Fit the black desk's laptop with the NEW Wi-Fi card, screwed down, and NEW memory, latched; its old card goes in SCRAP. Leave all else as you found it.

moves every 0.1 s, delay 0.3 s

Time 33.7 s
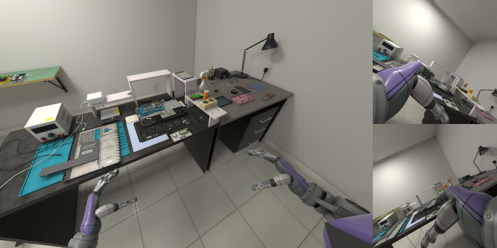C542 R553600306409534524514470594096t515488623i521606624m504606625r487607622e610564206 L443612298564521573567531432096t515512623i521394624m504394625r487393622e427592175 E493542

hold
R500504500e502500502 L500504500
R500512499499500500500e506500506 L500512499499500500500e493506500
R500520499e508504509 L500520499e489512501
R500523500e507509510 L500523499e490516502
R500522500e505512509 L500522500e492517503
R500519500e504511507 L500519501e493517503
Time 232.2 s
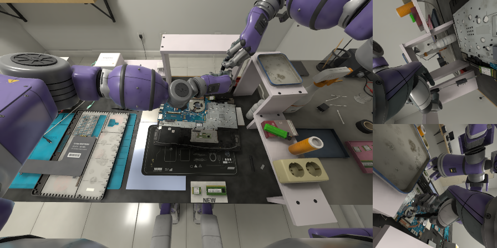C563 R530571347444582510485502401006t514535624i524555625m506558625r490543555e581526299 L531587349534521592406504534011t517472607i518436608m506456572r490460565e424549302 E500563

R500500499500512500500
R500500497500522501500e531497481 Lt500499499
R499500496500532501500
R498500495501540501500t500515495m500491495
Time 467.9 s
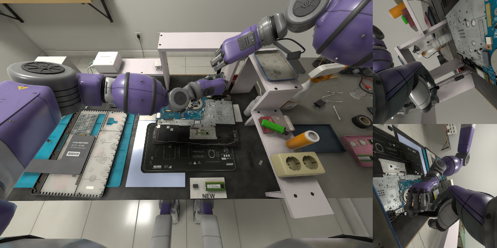C563 R527576351475582551411502455023t515528624i524566625m507566625r490540565e603532281 L528592353530515594405505529000t516462606i519444609m507455563r490456555e424553300 E500563

R500500505500461499500e443491534
R500499503500470498500e450490524
R500500502500484498500
R501500502501494498500
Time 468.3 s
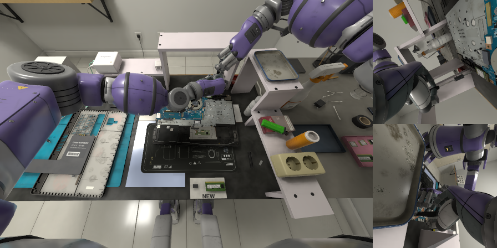C563 R527576351449582527454500411024t515527624i524566625m507566625r490540566e584534297 L528592353530515594405505529000t516462606i519444609m507455563r490456555e424553300 E500563

R501500501
hold
hold
hold
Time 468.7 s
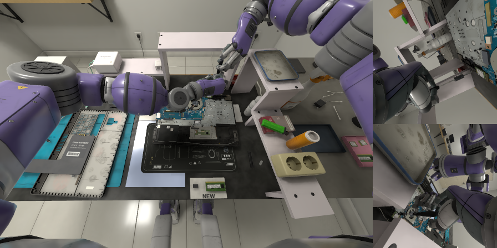C563 R527576351442582506489500401024t515527624i524566625m507566625r490540566e570532304 L528591353530515594405505529000t516462606i519444609m507455563r490456555e424553300 E500563

hold
R501500501t500504500i500497500m500495500
R502500501
Ri500497500m500495500
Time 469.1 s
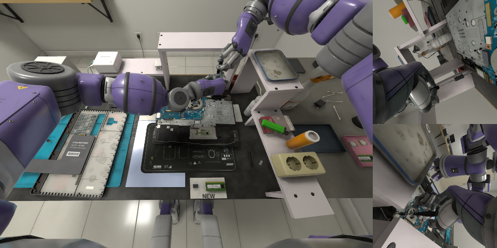C563 R527576351443582507490501401024t515527624i524566625m507566625r490540566e570531304 L528591353530515594405505529000t516462606i519444609m507455563r490456555e424553300 E500563

Rt500503500i500496500m500495500
Rt500503501m499500500
Ri500496501m500501500
Rt500504500i500496500
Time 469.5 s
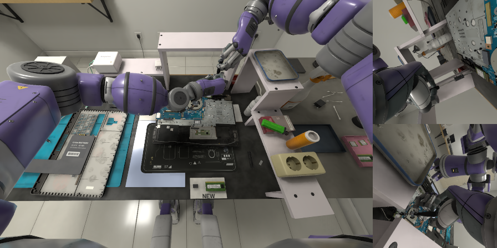C563 R528576352444582507490501401016t515531624i524563625m507562625r490540566e570531304 L528591353530515594405505529000t516462606i519444609m507455563r490456555e424553300 E500563

Rt500503499i499500500m500498499
Rt500510497i499496498m500494498r500500499
Rt501516494i498493497m499491496r500500497
Rt501516494i499492497
Ri499491497m499491496r500500497
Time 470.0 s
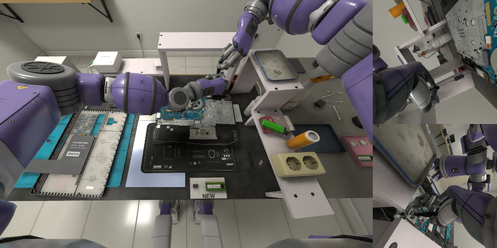C563 R528576351444582507490501401011t515535625i524560626m506562626r490540566e570531304 L528591353530515594405505529000t516462606i519444609m507455563r490456555e424553300 E500563

Rm500491497r500500497 Lt505479485i505523481
R500501500 Lt502492496i502509495
R500503501i498492497r500500497 Lt500501500i500499500
R500504501 Lt500501500
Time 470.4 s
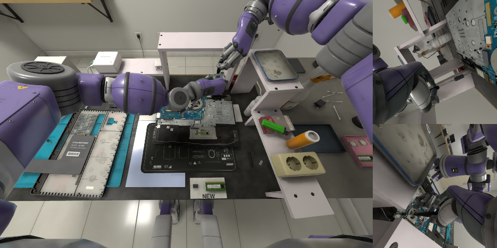C563 R528576352444582507489501401007t515537624i524559625m506560625r490540563e570531304 L528591353530515594405505529000t516462606i519444609m507455563r490456555e424553300 E500563

R500504500500501500500t502518493i498491497m500491496r500501497 Lt500502500i499497500
R500504499500507499500t503521492i498491497m499490496 Lt500502500i499497500
R500504499500515499500t503523490i498490496m499489494r500501498 Lt500506500i499494500m500500502r500501502
R500504497500524500500r500501499e541504480 L501498500t500506500i499494499m500501506r500501505
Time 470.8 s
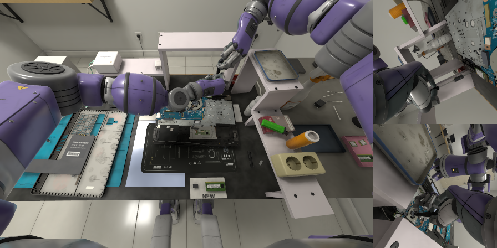C563 R528576352443582507489501401007t515537624i524558625m506559625r490540559e570532304 L528592353530515594405505529000t516463606i519443609m507455563r490456555e424553300 E500563

R500503496500532501500t505523490m500489495r500501499e549503474 L501496500t501504500r500501505
R500503495500534501500i499493497r500501499e546502471 Li500499499m500500506r500501505
R499503496500534501500e540501470 Lm500500506r500501505
R499503497500528501500 Lr500501504
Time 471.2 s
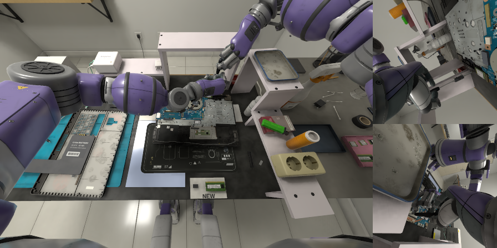C563 R528576351448582522463502407006t513537624i523556624m505559624r490542557e581533299 L528591353530515594405505530007t516469606i518437609m507456567r490458559e424553300 E500563

R499503497500520501500 Lr500501503
R499503499500511501500
hold
hold
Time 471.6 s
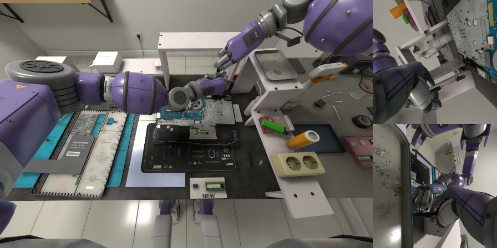C563 R528576351461582542429502430006t513537623i523557624m506559624r490542556e597533287 L528591353530515594405505530008t517469606i518436608m507456573r490459564e424552301 E500563

Lm500500501
hold
hold
R499503499499510499500
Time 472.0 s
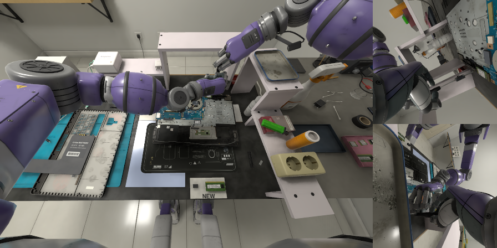C563 R528576351464581546422501437006t513537623i523557624m506559624r490542556e600533284 L528591353530515594405505530008t517469606i518436608m507456574r490459565e424552301 E500563

R499503498499520499500
R499503497500528499500t507523490i499493498m499488495r500501500
R498504498500533500500e514483485
R497504498500533501500e510478489
R497503497500529501500
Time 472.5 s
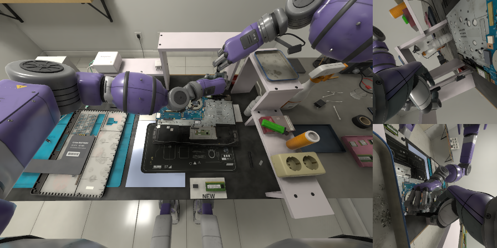C563 R528576351472582550414501449006t513537623i523557624m506559624r490542556e602532282 L528591353530515594405505530008t517469606i518436608m507456574r490459565e424552301 E500563

R497503498500521501500
R498503499500511501500
hold
hold
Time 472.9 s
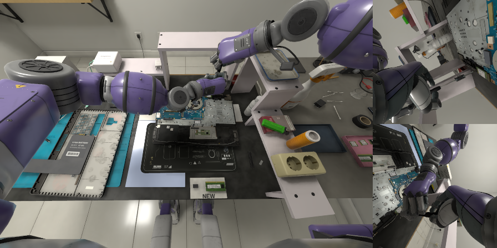C563 R528576350497581558400501493005t515538623i524557624m505559624r490543556e607524277 L528590352530515594405505530008t517469606i518436608m507456574r490459565e424552301 E500563

R500503499499509499500t504522491m501487494
R498504499499520499500
R496504499500529500500e492513510
R496504501500536500500e486519517
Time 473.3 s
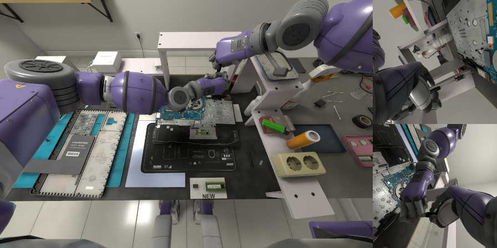C563 R527576350502581558400500502005t516538623i524557624m505559625r490543556e606523277 L528591352530515594405505530008t517469606i518436608m507456574r490459565e424552301 E500563

R497503502501535500500
R497503502501530501500
R498503501500519501500
R500503500500509500500
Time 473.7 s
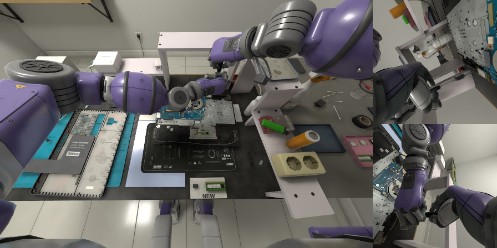C563 R527576350524581553409501540005t515538624i524556624m507559624r490543556e603527281 L528591353530515594405505530008t517469606i518436608m507456574r490459565e424552301 E500563

hold
hold
hold
R499503500499510500500
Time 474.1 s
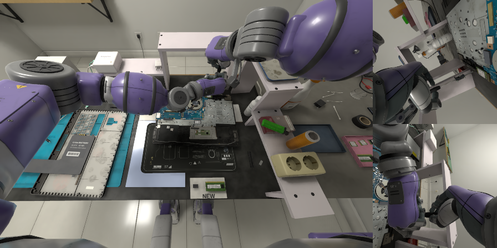C563 R526576350538581544424500565005t515538624i524556624m507559624r490543556e597529287 L528591353530515594405505529008t517469606i518436608m507456574r490459565e424552301 E500563

R498503501499521500500
R497503503500532500500e465504526
R497503504500540500500
R497503503500536499500
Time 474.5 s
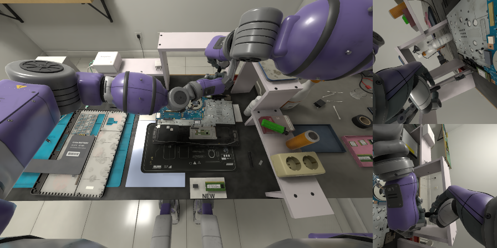C563 R526576350542581540432500573005t516538624i524556624m507559624r490543556e595530289 L528591353530515594405505530008t517469606i518436608m507456574r490459565e424552301 E500563

R498503502500527499500e468503516
R500503501500515500500t504523490i498495498m498487494
hold
hold
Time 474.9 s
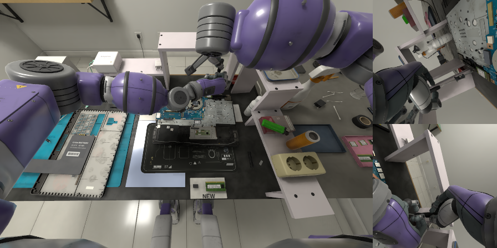C563 R526576350556581514476500597005t515537624i524556624m507559624r490543556e580532299 L528591353530515594405505529008t517469606i518436608m507456574r490459565e424552301 E500563

hold
R499502501500510500500
R499502502500521500500e475496510
R499503504500533500500e464486513
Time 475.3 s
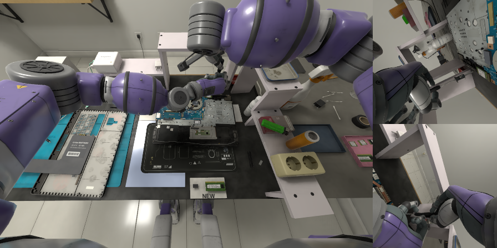C563 R526577350557582510485499599005t514538623i523556624m506559625r490543556e575532302 L528591353530515594405505530008t517469606i518436608m507456574r490459565e424552301 E500563

R500503505500540500500e456481513
R500502504500537500500e460482509
R500501503500527500500e471487505
R501501502501515500500
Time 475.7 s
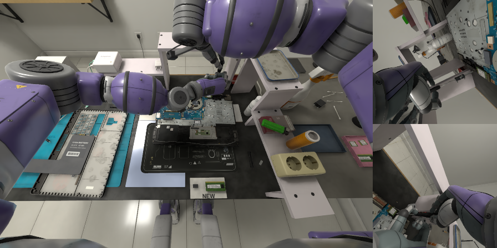C563 R525577351557582489521499598005t514538623i523556624m506559624r490543556e566529305 L528591353530515594405505529008t517469606i518436608m507456574r490459565e424552301 E500563

hold
R500502499500501500500
hold
L500500500
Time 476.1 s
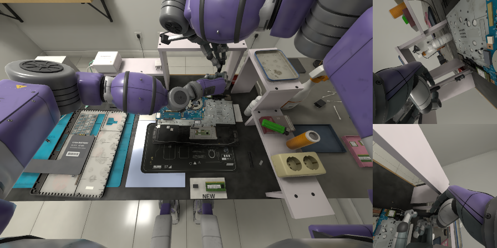C563 R525576351550582472551499586005t514538623i523556624m506559625r490543556e554523308 L528591352530515594405505530008t517469606i518436608m507456574r490459565e424552301 E500563

hold
Lt500497500i500503500
Lt500495500i500505500
Li500505500
Li501505500
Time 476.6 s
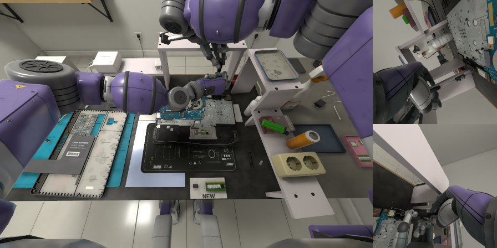C563 R525576351550582471552499586005t514538623i523556624m506559625r490543556e554524308 L528591352530515594405505530008t517469606i518436608m507456574r490459565e424552301 E500563

Li501505500
Lt500499500i501505500
Lt500498500i500501500
Rt505523490i500495499m500486493 Lt500497500
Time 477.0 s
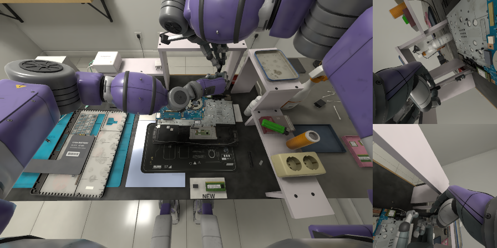C563 R525576351550582471552499586005t514538623i523556624m506559625r490543556e554524308 L528591352530515594405505530001t517465606i518442608m507456574r490459565e424552301 E500563

Lt501496497i501507496m500500499
Lt502485490i503517488m500500497r500500498
Lt504476481i506525479r500500497
Lt505473478i507527476m500500497
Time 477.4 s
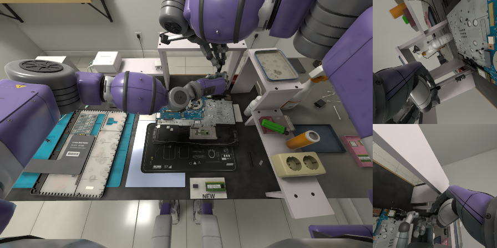C563 R525576351550582471552499586005t515538623i523556624m506559624r490543556e554524308 L528591352530515594405505529000t517463607i519444609m507456574r490459565e424552301 E500563

Lt504472478i506527476m500500497r500500497
Lm500500497r500500497
Li507528476m500500497
Lt505473477i507528475m500500497r500499497
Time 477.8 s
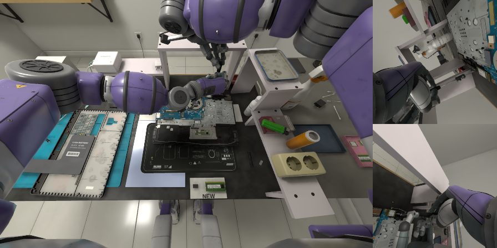C563 R525576351550582471552499586005t515537624i524556624m507559624r490543556e554524308 L528591353530515594405505529000t517463606i519445608m507456571r490459563e424552301 E500563

hold
Re499497500 Lm500500497r500499497
R501503500 L500502500
R501505500e499496500 L500504500m500500497r500499498
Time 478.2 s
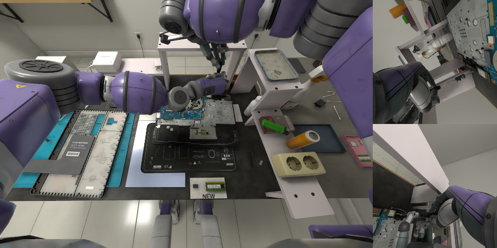C563 R525576351550582471552499586005t515537624i524556624m507559624r490543556e554524308 L528591353530515594405505530000t517462607i519444609m507456567r490459559e424552301 E500563

Re499496500 L500505500
R500506500499501500500t505523490i499497499 L500505500500501500500
R500506501499504500500e495498500 L500505500500504500500m500499499r500499500
R501506501499508500500e490497501 L500505500499508500500
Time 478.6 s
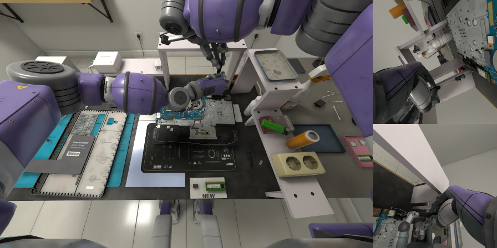C563 R525577351550582472551498586005t515537624i524556624m507559624r490543556e553522308 L528591353530514594405505530000t517462606i519444609m507456564r490458556e424553301 E500563

R501505502500511500500e489497501 L500504500499511500500e492508494
R500505502500513501500e487498501 L500504500500513500500e492507494
R501505502500514501500e486499501 L499505501500514500500e496499499
R501505502500515501500t507523490m498485493e486500500 L499505501500515501500
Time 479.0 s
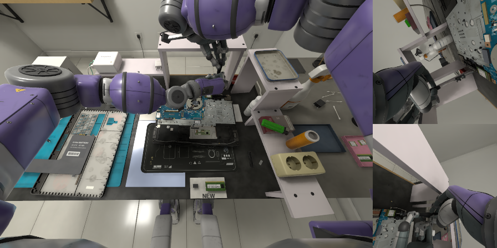C563 R525577351548581467558498581005t514537623i524556624m507559624r490543556e551520308 L529591353538514592407506537000t517462606i519444609m507455563r490457556e423554300 E500563

R501505501499516500500e484503500 L500505501500516501500e511467515
R502505502499517500500e482503500 L500505501500518501500e517467515
R501505502500517500500e481501499 L499505501499518501500
R501504502501515500500e483500499 L499504500499515502500
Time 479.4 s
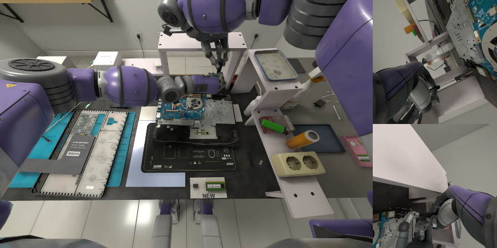C563 R525577352539582458574499567005t514537623i524556624m505559624r490543556e545519308 L529591353556513582417505555000t517462606i519444609m507455562r490457556e421551300 E500563

R501504501500511501500e490502499 L500505500500511502500t505475479
R501504501500506501500e494501500 L500505500500507501500
R500504501500502500500e496501500
Re499503500
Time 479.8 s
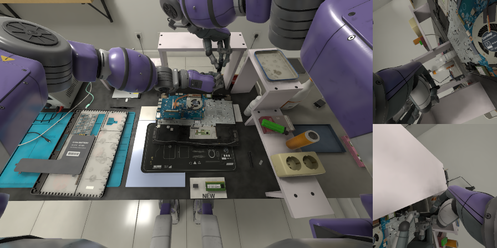C563 R526577352529582450588498548005t514538623i523555624m504559624r490543556e538519308 L529591352573514567432505573000t516461606i518444609m507455562r490457556e428539306 E500563

hold
hold
hold
R501505501500503500500 L500505500500503500500
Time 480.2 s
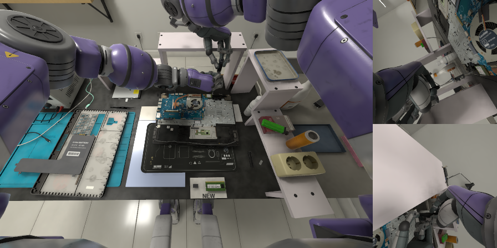C563 R526577352527582449589499545005t514538623i523556624m504559624r490543556e536519308 L529591352576514564435505576000t516461606i518444609m507455562r490457556e431537307 E500563

R501505501500506500500e492503500 L500505500500506501500
R501505502500510500500e486503498 L500505500501510501500
R501504502500512500500e482504497 L500504500501512500500
R501505502500511501500e484506498 L500505500500511501500e513507501
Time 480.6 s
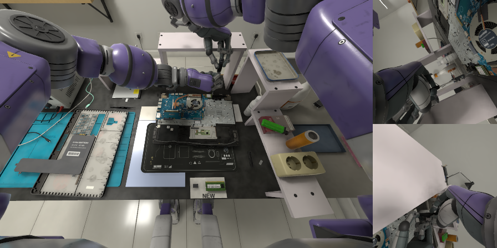C563 R526577352525582449590499543005t514538623i523556624m504559624r490543556e536520308 L529591352577514562437506578000t516461606i518444609m507455562r490457556e432537307 E500563

R501504502500508501500e488506498 L500505500500509501500e509509500
R500504501500505500500
hold
hold
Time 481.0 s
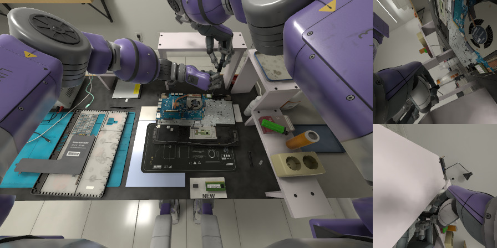C563 R526577352517582445596499528005t514538623i523556624m504559624r490543556e530520307 L529591352586515549449505586000t516461606i518444609m507455562r490457556e437537308 E500563

hold
hold
R500503501t504512496i499498499m501493497 L500504499
R500502501t499500500i500499500m500499500 L500503499
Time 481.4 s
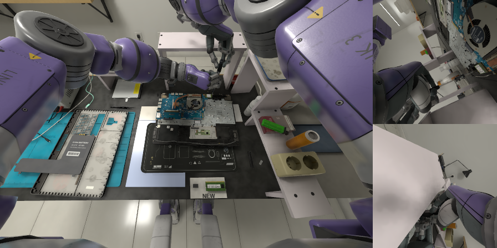C563 R526577352516582445597499526005t514538623i523556624m504559624r490543556e528522307 L529591352587514547452505587000t516461606i518444609m507455562r490457556e438538308 E500563

R500501501t500499500i500501500m500501500
R500500501t500499500i500502500m499501500
Rt501499500i500503500m500502500 L500503500
R500499500500498500500t501498499i500504500m500502499
R500498499500491500500t501493500i500506501m501506500r500498504
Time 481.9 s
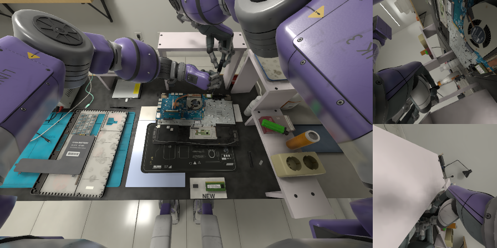C563 R526577352516582445597499526008t513536624i523556624m504561625r490543556e528521307 L529591351587515547452505587000t516461606i518444609m507455562r490457556e438538308 E500563

R499498498500481500500i500506501r500499505e522479502
R498498498499469500500t501495501i500505501m501502501r500499505
R497498498499460500500m501499500r500499505 Lt506475480
R497500497500457500500r500499505
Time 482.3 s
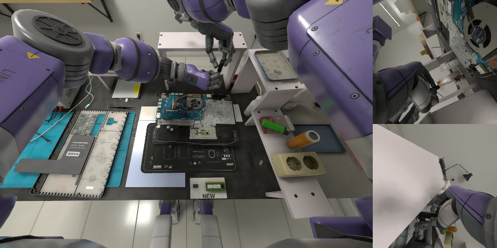C563 R526576351521582447594498535017t514532623i523562625m505566625r490542558e530519307 L529591351587515547452505587000t516461606i518444609m507455562r490457556e438538308 E500563

R497501495500457500500m501499500r500499504
R498501495499457500500e539485494
R499501495499457500500
R500501495499456500500
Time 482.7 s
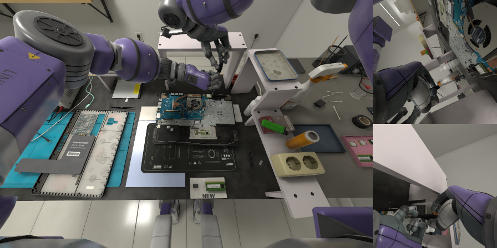C563 R526576351548582468558498582022t515528624i523565626m506566625r490541565e542506306 L529591351587515547452505587000t516461606i518444609m507455562r490457556e438538308 E500563

R501501495499455500500e547493487
R502502495499457500500e551502485
R502502496499457500500e557510481
R504502496499456500500e560515475
